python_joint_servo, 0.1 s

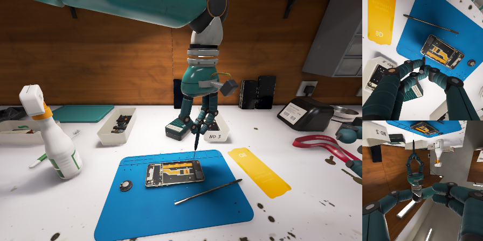R joints -15 49 3 120 -40 44 -5, 338 -223 932, 50 87 0, -87 50 -1, 33, tips 0 -26 130, 12 25 131, -12 24 131. L joints 95 22 -79 73 -94 83 -167, 487 -45 871, 0 1 -100, -53 85 0, 0, tips 0 9 145, 12 -7 147, -12 3 143. Torso joints 470. Base. Head -1 29. Camera 199 -1 1047, 88 -1 -48, -1 -100 0
right.servo_j([-0.254, 0.861, 0.046, 2.087, -0.702, 0.766, -0.095])
right.gripper.move(0.033)
right.move_thumb(0.000, -0.026, 0.130)
right.move_index(0.012, 0.025, 0.131)
right.move_middle(-0.012, 0.024, 0.131)
left.servo_j([1.653, 0.377, -1.378, 1.278, -1.640, 1.440, -2.909])
left.gripper.move(0.000)
left.move_thumb(0.000, 0.009, 0.145)
left.move_index(0.012, -0.007, 0.147)
left.move_middle(-0.012, 0.003, 0.143)
torso.move(0.470)
base.move(0.000, 0.000, 0.000)
head.move(-0.010, 0.498)

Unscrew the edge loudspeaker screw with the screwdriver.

right.gripper.move(0.034)
right.move_middle(-0.012, 0.025, 0.131)
left.servo_j([1.652, 0.374, -1.378, 1.275, -1.640, 1.439, -2.910])
left.move_thumb(0.000, -0.004, 0.140)
left.move_index(0.012, 0.010, 0.139)
left.move_middle(-0.012, 0.006, 0.142)
head.move(-0.010, 0.495)
